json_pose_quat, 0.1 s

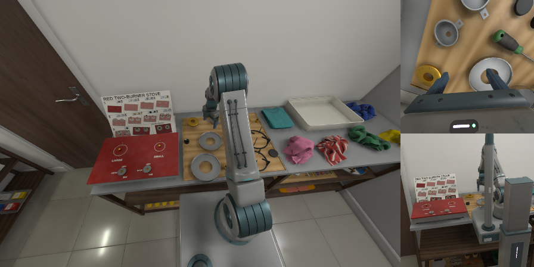R 621 24 103, -1 1 -100, -83 -56 0, 90. Base. Camera 0 144 759, 63 -6 -78, -9 -100 0
{"arm": {"position": [0.621, 0.024, 0.103], "rotation": [0.004, -0.884, 0.467, 0.006], "gripper": 0.090}, "base": [0.000, 0.000, 0.000]}

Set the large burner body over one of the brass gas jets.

{"arm": {"position": [0.648, -0.036, 0.098], "rotation": [0.005, -0.922, 0.388, 0.002]}}
